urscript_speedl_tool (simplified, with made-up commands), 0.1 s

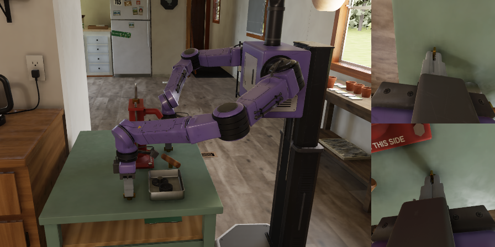R -67 586 1360, 0 100 0, -11 0 99, 4. L -179 586 966, 0 100 0, -13 0 99, 4. Base. Camera 616, 1 33 94, 100 -2 0

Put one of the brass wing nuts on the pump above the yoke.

right: speedl(in_tool([0.001, 0.000, -0.074, 0.00, 0.00, 0.00]), a=5)
right: rq_move(255)
left: speedl(in_tool([-0.002, -0.004, -0.076, 0.00, 0.00, 0.00]), a=5)
left: rq_move(255)
set_base([0.000, 0.000, 0.00])
